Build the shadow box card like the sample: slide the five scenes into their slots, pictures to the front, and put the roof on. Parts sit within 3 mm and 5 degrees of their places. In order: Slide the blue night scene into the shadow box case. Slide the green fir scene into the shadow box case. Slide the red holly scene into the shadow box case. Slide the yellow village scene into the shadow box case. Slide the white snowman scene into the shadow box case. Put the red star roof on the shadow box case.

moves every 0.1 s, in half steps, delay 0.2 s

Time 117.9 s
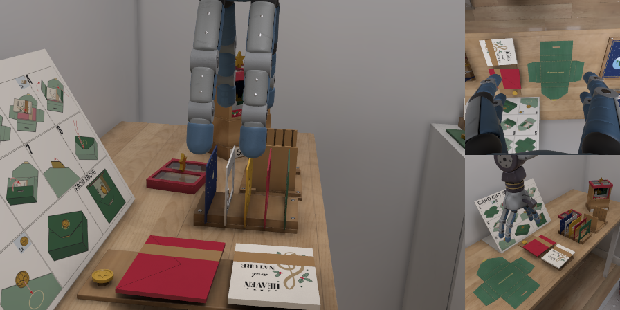C518 R503531354500600500490500400126t518426647i518574647m482574647r482426647e588435381

hold
R501502508500504500500t500504500i500496500m500496500r500504500
R499504518500508500500t500507500i500493500m500493500r500507500
R499506534500514500500t500510500i500490500m500490500r500510500
R496508547500520500500t500510500i500490500m500490500r500510500
R497510558500526500500t500509500i500489500m500489500r500511500
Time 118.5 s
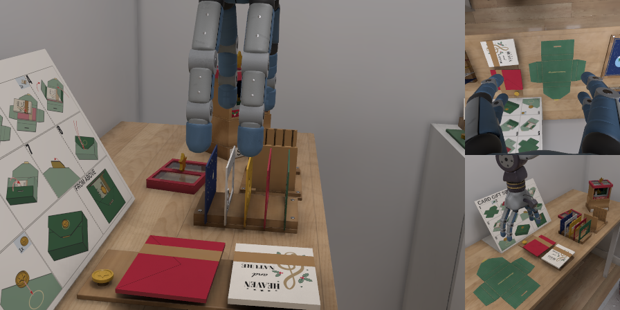C518 R503532358500600500485500401118t518433647i518567647m482567647r482433647e588434382

R495512563500530500500t500507500i500489500m500489500r500511500
R495512567500530500500t500505500i500489500m500489500r500511500
R495512567500530500500t500505500i500489500m500489500r500511500
R497512566502530500500t500506500i500489500m500489500r500511500
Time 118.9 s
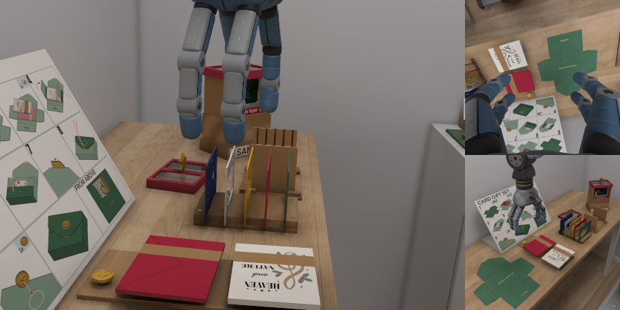C518 R502534370500600499466499406094t518443647i518554647m482554647r482446647e588434385

R497512566502530500500t500507500i500489500m500489500r500511500
R495514567502530500500t500508500i500489500m500489500r500511500
R495512567500530500500t500509500i500489500m500489500r500511500
R495512565500530500500t500509500i500488500m500488500r500512500
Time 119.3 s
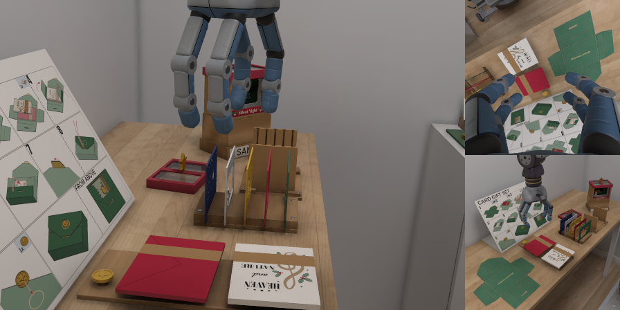C518 R502537383500600500448500415074t518451647i518541647m482541647r482459647e587434388

R495512567500530500500t500509500i500488500m500488500r500512500
R495514567502530500500t500509500i500488500m500488500r500512500
R495512567502530500500t500510500i500488500m500488500r500512500
R495512567502530500500t500510500i500488500m500488500r500512500
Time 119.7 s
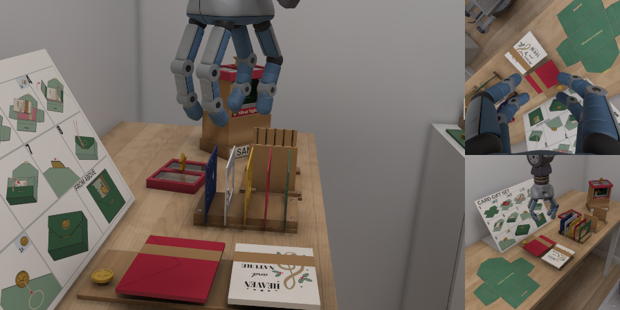C518 R501539397500600500431500428050t518462647i518528647m482528647r482472647e585435392

R495514567500530500500t500511500i500488500m500488500r500512500
R497516564500528500500t500511499i500494499m500494499r500506499
R497516564500528502500t500511499i500494499m500494499r500506499
R495516565502530500500t500511500
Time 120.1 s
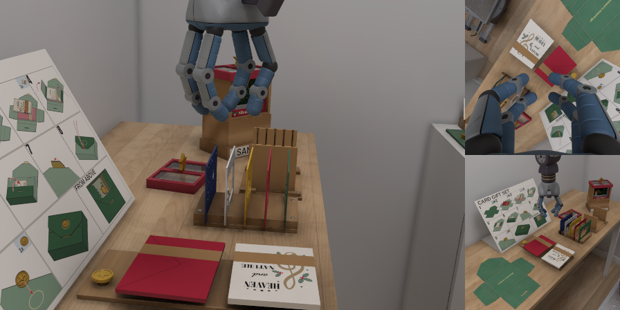C518 R500542410500600500418500443024t518475647i518515647m482515647r482485647e583436396

R495516567502530500500t500503500i500498500m500498500r500502500
R495518565500530500500t500503499i500492498m500492498r500508498
R497518564500530502500t500501500i500499500m500499500r500501500
R496522569500530500500t500504500
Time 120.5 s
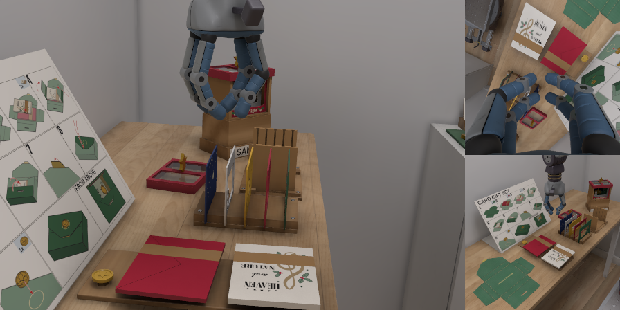C518 R499545423500600500408500461012t518483646i518511646m482511646r482489646e579438400

R496522575502528500500i500503501m500503501r500497501
R495526581502528500500t500501500i500499500m500499500r500501500
R495526583502528500500t500504498i500493497m500493497r500507497
R495530583500530500500t500501500i500501500m500501500r500499500
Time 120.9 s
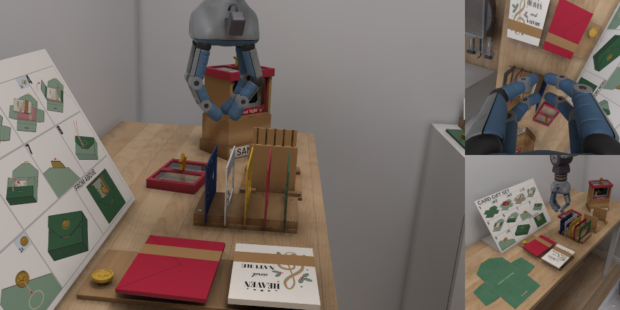C518 R498550437500600500402500480008t518487646i518511646m482511646r482489646e574440407

R495530583500528500500t500502499i500499499m500499499r500501499
R494530579500528500500t500504499i500495498m500495498r500505498
R496528571500524500500t500508497i500488495m500488495r500512495
R497524556502520500500t500508497
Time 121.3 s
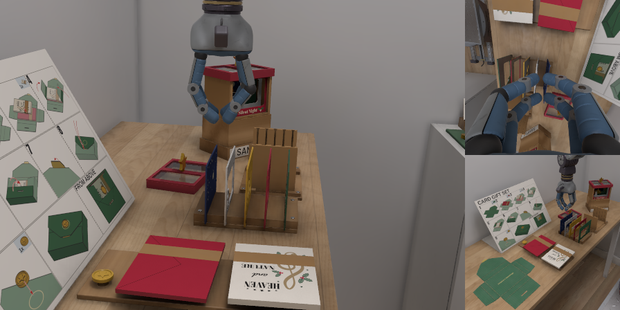C518 R497556454500600500400500500003t518489645i518508645m482508645r482492645e569445416

R497518542502514500500t500497502i500507503m500505502r500495502
R498512526500508500500
R499504512500504500500
R500500502r500497501
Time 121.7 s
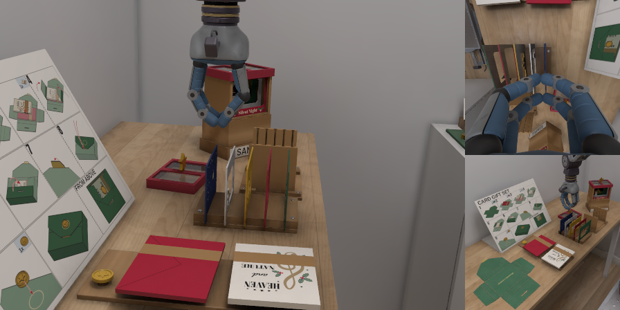C518 R496560463500600499401500511004t518489646i518509646m482509646r482491646e566449421

hold
hold
R495520488
R490542481
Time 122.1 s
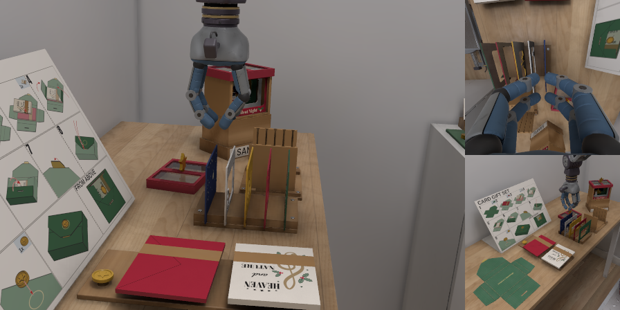C518 R496560463500600500401500512007t518488647i518511647m482511646r482489646e566449421

R488558477500498500500
R493556483
R495550488
R498540496
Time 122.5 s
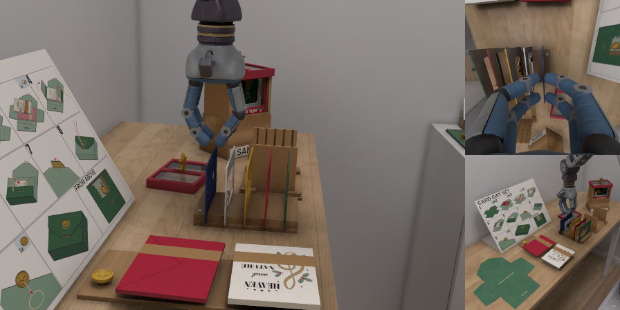C518 R494570459500600500401500511007t518488647i518511647m482511646r482489646e561451422

R500524498
R500510500
hold
hold
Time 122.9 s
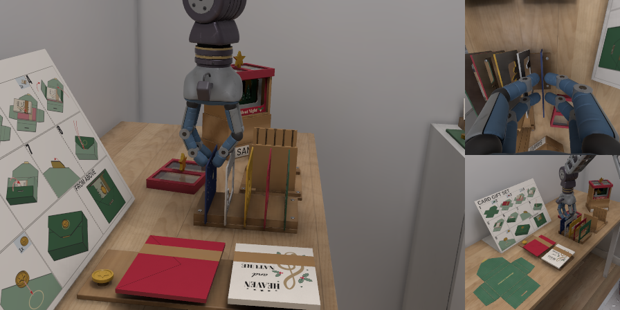C518 R494574459500600500401500511007t518488647i518511647m482511646r482489646e559453423

Rt500504500i500497500m500497500r500503500
Rt500505500i500495500m500496500r500504500
Rt500505500m500496500r500505500
Rt500505500i500495500m500495500r500505500
Rt500502499i500497499m500497499r500502499
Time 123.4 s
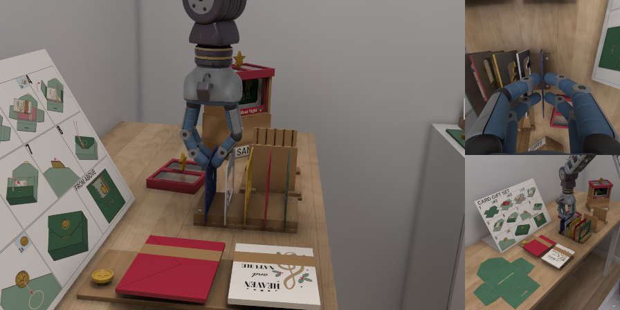C518 R494575459500600500401500511001t518492647i518509647m482509646r482491647e559453423

Rt500506497i500491496m500492496r500507496
R500488500t500509494i500486492m500486492r500512493
R500468500t500511494i500485492m500486493r500514493
R500438500t500510495
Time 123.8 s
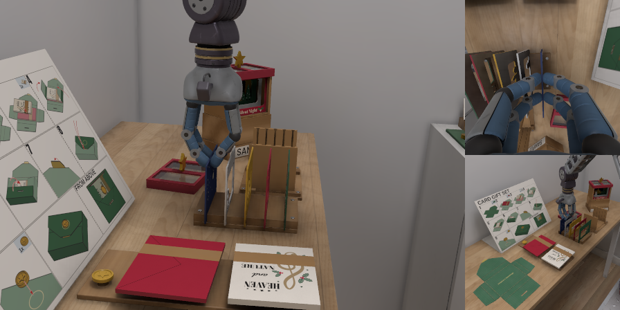C518 R494574459500600500401500511000t518493647i518507647m482507646r482493646e559453423

R500414500
R502400502
R502402504
R507418513
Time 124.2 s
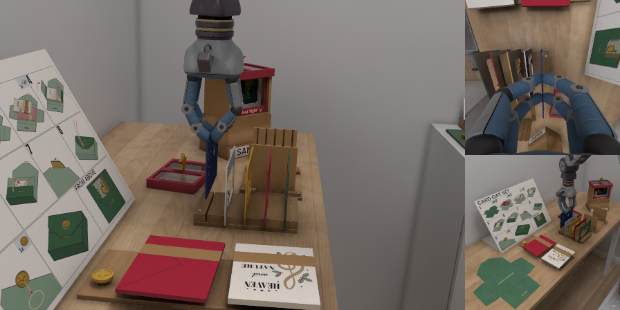C518 R494559459500600500401500511000t518493646i518506646m482507646r482493646e565448419

R516442527
R528466550
R542486571
R551496588
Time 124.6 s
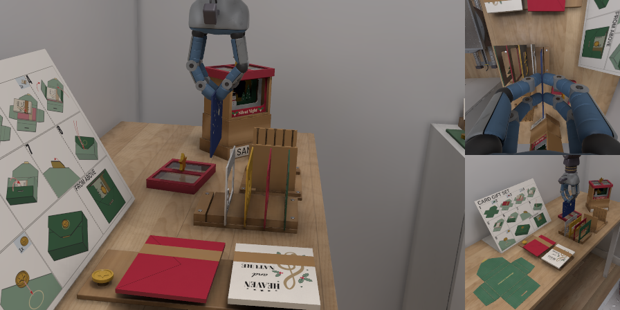C518 R497546464500600500401500511000t518493646i518506646m482507646r482493646e571445419

R556500594
R554500594
R552502592
R541504585
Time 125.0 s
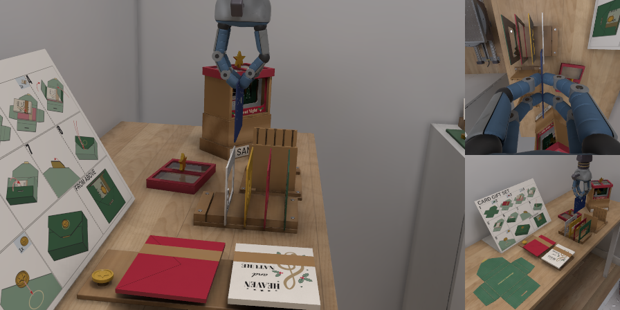C518 R508545482500600500401500511000t518493646i518506646m482507646r482493646e574446426

R526508576
R513512559
R505522538
R503520518
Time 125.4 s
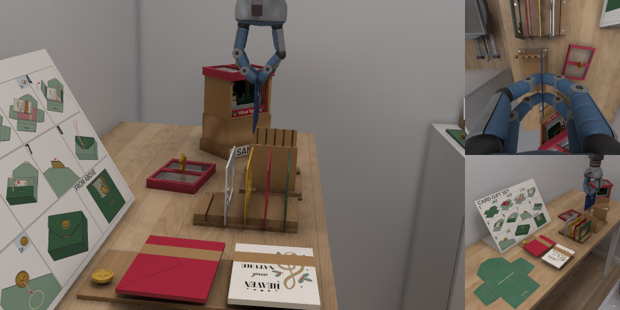C518 R514547498500600500401500511000t518493646i518506646m482507646r482493646e575450434

hold
R500502500
hold
hold
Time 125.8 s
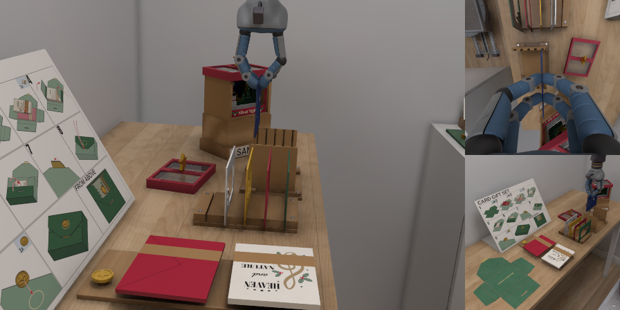C518 R514549500500600500401500511000t518493646i518506646m482507646r482493646e574451436

R498508500500498502500
R498516500
R500522500
R500524498
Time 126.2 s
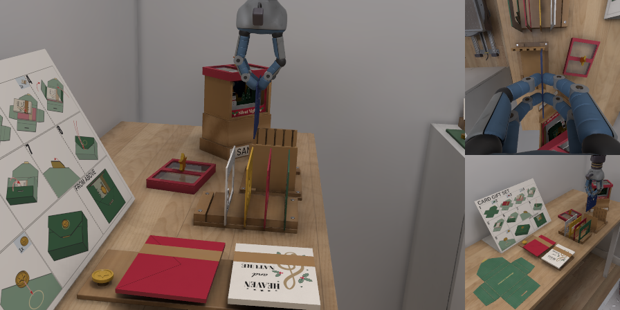C518 R514551500499600500400499510000t518493646i518506646m482507646r482493646e574451436

R500530500
R500538500
R500552500
R500562500
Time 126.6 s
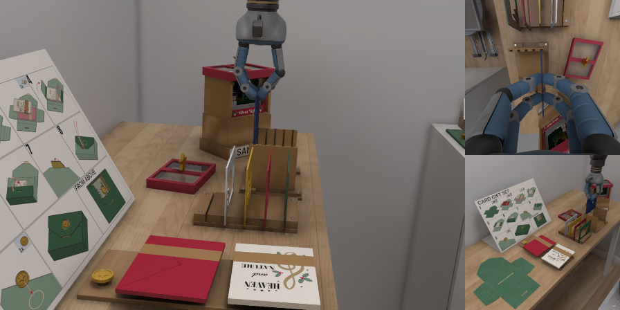C518 R514558500499600500400499510000t518493646i518506646m482507646r482493646e572453438

R500570500
R500566500
R500552498
R500536498
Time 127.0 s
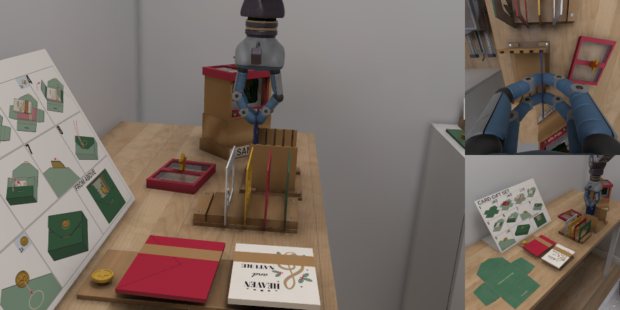C518 R514570500499600500400499510000t518493646i518506646m482507646r482493646e569457442

R500516500
hold
hold
R500502500
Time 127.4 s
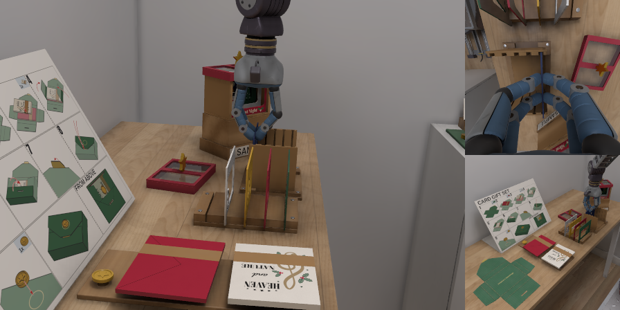C518 R514574500499600500400499510000t518492646i518507647m482508646r482492646e568458443

hold
hold
Rt500507497i500490496m500490496r500510496
Rt500503499i500496499m500497499r500503499
Rt500499500i500501500m500501500r500499500
hold
Rt500499500m500501500r500499500
Rt500499500i500501500
Rt500498500i500502500m500502500r500498500
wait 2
Ri500501500
Rt500499500i500501500m500501500
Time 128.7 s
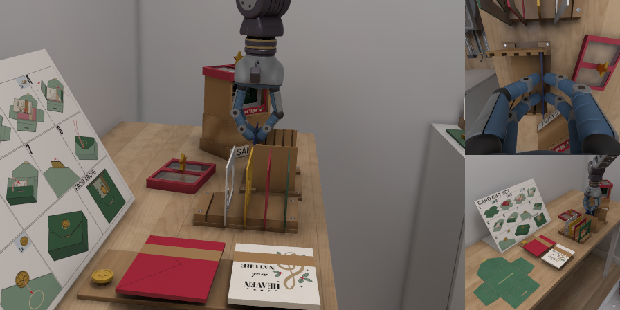C518 R514575500499600500400499510006t518489646i518511646m482511646r482489646e568459443

Ri500501500r500499500
Ri500501500
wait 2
R500480500
R502462498
R505458490
R510472475
R518486450
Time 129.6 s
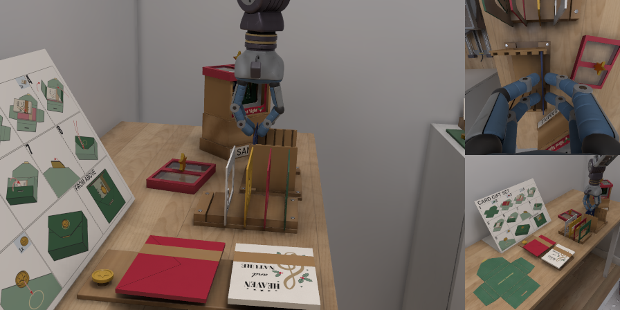C518 R514570499499600500400499510006t518489646i518511646m482511646r482489646e569456441

R526496430
R533500411
R538500403
R538500399
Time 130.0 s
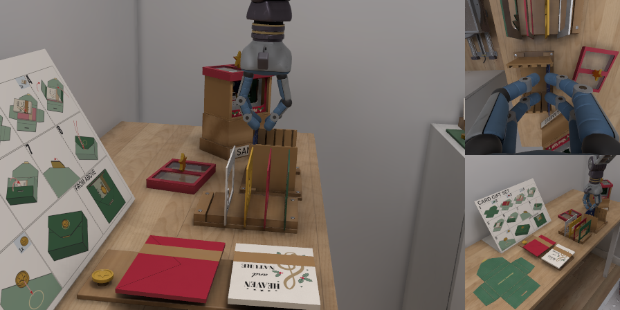C518 R518567489499600500400499510006t518489646i518511646m482511646r482489646e574449433

R536502399500502498500
R524504402
R513508411
R503516434
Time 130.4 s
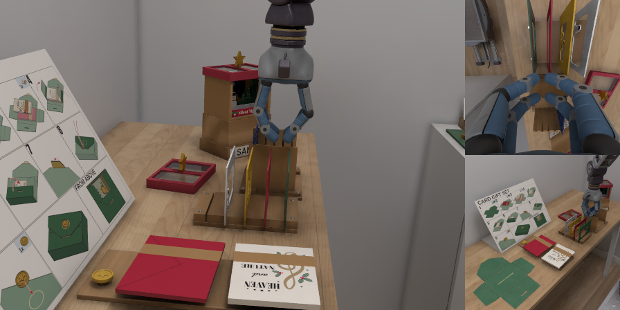C518 R525568469500600501401500511006t518489646i518511646m482511646r482489646e580442421

R498522456
R496528478
R497530490
R500522498
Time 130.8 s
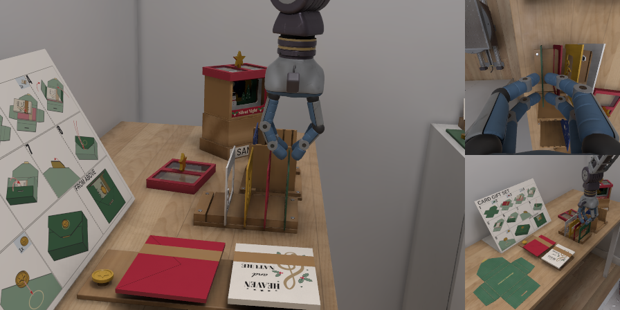C518 R526571456500600501401500511006t518489646i518511646m482511646r482489646e579441417

hold
hold
hold
Rt500501500i500499500m500499500r500501500
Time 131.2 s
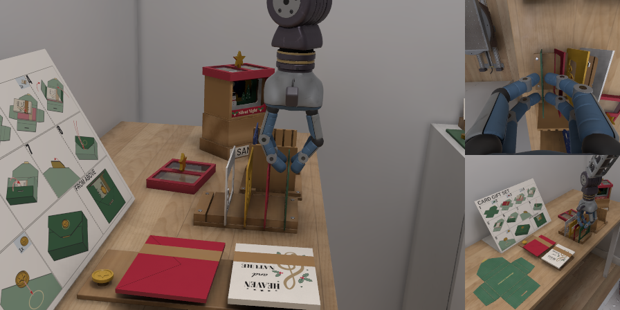C518 R526575456500600500401500511006t518489646i518511646m482511646r482489646e577442418

Rt500505500i500495500m500496500r500504500
hold
Rt500505500i500495500m500496500r500504500
Rt500499500i500499500m500501500r500504500
Rt500502499i500497499m500498499r500502499
R498496500t500506497i500491496m500492497r500507497
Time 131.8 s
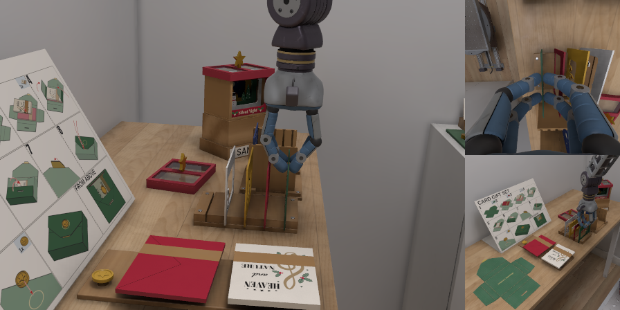C518 R526574456500600500401500511000t518492647i518508647m482508647r482492646e577442418

R500476500t500510495i500486493m500486494r500511494
R500450500t500511495i500484492m500485493r500513493
R500416500i500485493
R498398502
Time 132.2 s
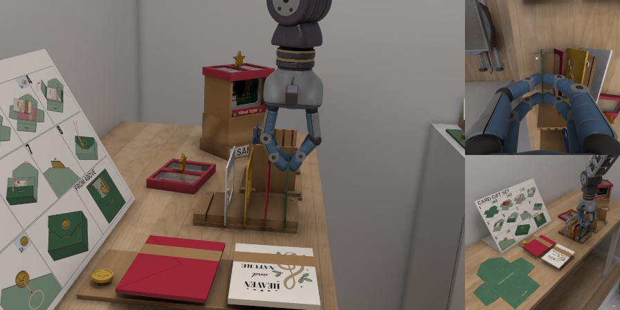C518 R526572456500600500401500511000t518493646i518507646m482507646r482493646e580440416

R499396506
R497412516
R497438536
R495462559
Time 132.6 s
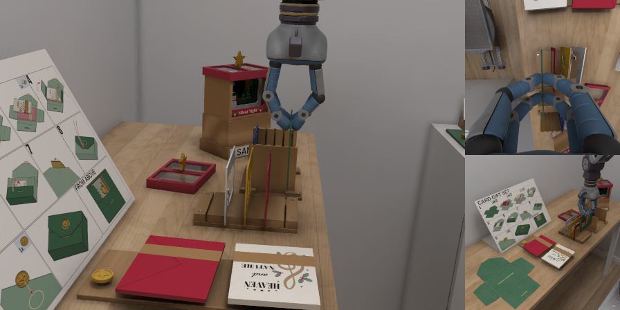C518 R526552457500600501401500511000t518493646i518507646m482507646r482493646e589436410

R491486589
R487496607
R486502620
R488502617500498500500
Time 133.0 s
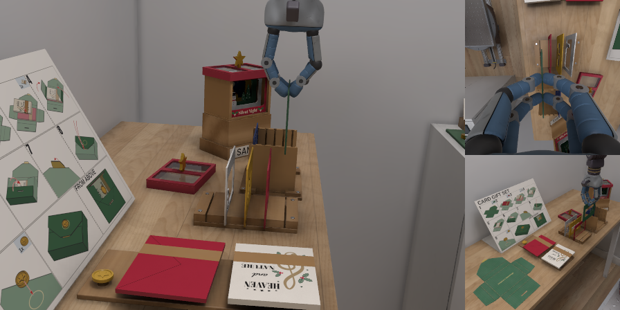C518 R524545470500600500401500511000t518493646i518507646m482507646r482493646e586439417

R495506609
R502510592
R503516560
R503524532
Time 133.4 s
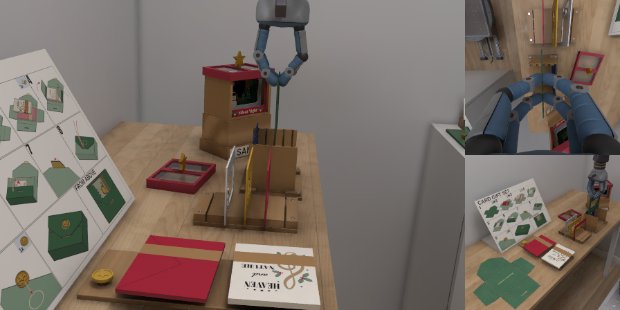C518 R523546492500600499400500510000t518493646i518507646m482507646r482493646e580445431

R501518512
R500508504
hold
hold
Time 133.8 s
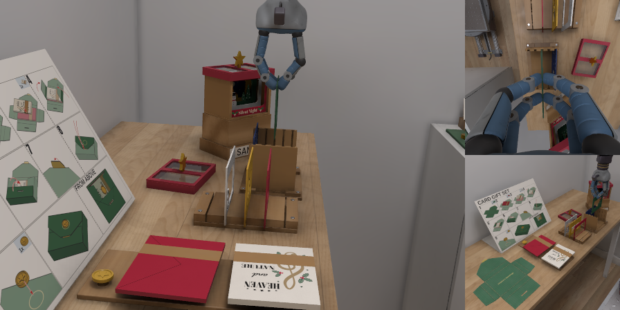C518 R523550499500600500400500510000t518493646i518507646m482507646r482493646e579448434

hold
R500508500
R502516500502500502500
R502522500
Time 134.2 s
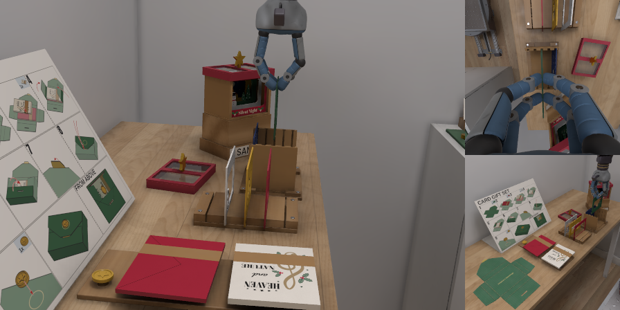C518 R523550499500600500400500510000t518493646i518507646m482507646r482493646e579448434

R502522500
R498530500
R500540500
R500554500
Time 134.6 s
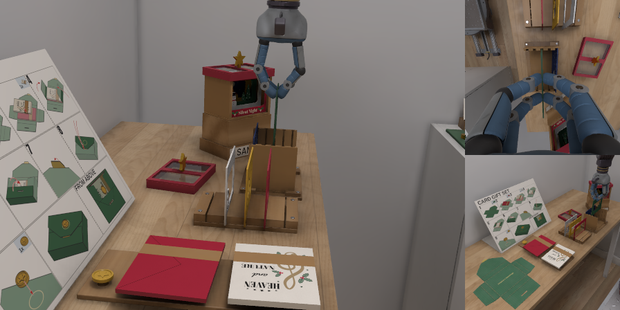C518 R523555499499600501400499510000t518493646i518507646m482507646r482493646e578448435

R500564500
R500566500
R500562500
R500548500
